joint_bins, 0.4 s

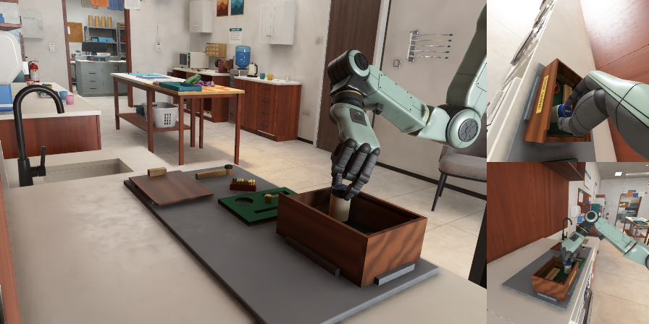R joints -8 13 106 36 -98 -77, 561 186 113, 26 2 -96, -3 100 1, 19, tips 20 30 148, 20 81 150, 8 54 76, -14 51 67. Torso joints 823. Base. Camera 886 868 371, -16 -95 -28, -99 16 4

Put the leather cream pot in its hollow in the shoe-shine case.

128 125 123 127 134 124 7 128 128 128 128 128 128 128 128 128 128 128 128 128 128 128 128
